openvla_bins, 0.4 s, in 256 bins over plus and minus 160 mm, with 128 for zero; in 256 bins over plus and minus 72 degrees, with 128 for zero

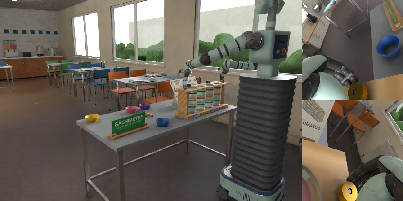R 692 -192 2160, 1 97 26, 4 -26 97, 37, tips 13 15 105, 18 64 106, 3 64 105. L 281 -105 1838, 1 97 25, 29 -24 93, 36, tips 13 -15 105, 18 -63 105, 4 -63 105. Base. Camera 621, -1 -97 -25

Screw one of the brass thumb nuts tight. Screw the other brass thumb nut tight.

128 129 129 127 51 108 117 128 128 128 128 128 128 128 128 128 128 127 128 126 51 108 114 128 128 128 128 128 128 128 128 128 128 128 128
